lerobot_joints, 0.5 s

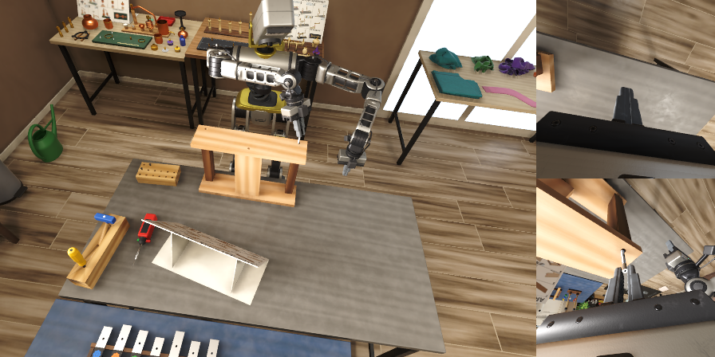R joints 114 -10 -91 63 103 -74 27, 469 183 1132, 28 31 -91, -74 67 0, 8. L joints 96 69 -106 88 92 -80 19, 450 421 911, 0 0 -100, 0 100 0, 0. Torso joints 407. Base. Camera 1349 70 1921, -63 1 -78, -8 99 8
{"right_j1.pos": 114.5, "right_j2.pos": -9.8, "right_j3.pos": -90.7, "right_j4.pos": 63.2, "right_j5.pos": 102.6, "right_j6.pos": -74.0, "right_j7.pos": 27.4, "right_grip.pos": 8, "left_j1.pos": 96.3, "left_j2.pos": 69.0, "left_j3.pos": -106.0, "left_j4.pos": 88.4, "left_j5.pos": 92.4, "left_j6.pos": -79.8, "left_j7.pos": 19.0, "left_grip.pos": 0, "t1.pos": 406.9, "forward.pos": 0.0, "left.pos": 0.0, "turn_left.pos": 0.0}

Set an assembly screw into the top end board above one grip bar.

{"right_j1.pos": 112.8, "right_j2.pos": -9.2, "right_j3.pos": -91.7, "right_j4.pos": 65.4, "right_j5.pos": 101.0, "right_j6.pos": -72.2, "right_j7.pos": 28.8, "right_grip.pos": 0, "left_j1.pos": 96.3, "left_j2.pos": 69.0, "left_j3.pos": -106.0, "left_j4.pos": 88.4, "left_j5.pos": 92.4, "left_j6.pos": -79.8, "left_j7.pos": 19.0, "left_grip.pos": 0, "t1.pos": 407.0, "forward.pos": 0.0, "left.pos": 0.0, "turn_left.pos": 0.0}
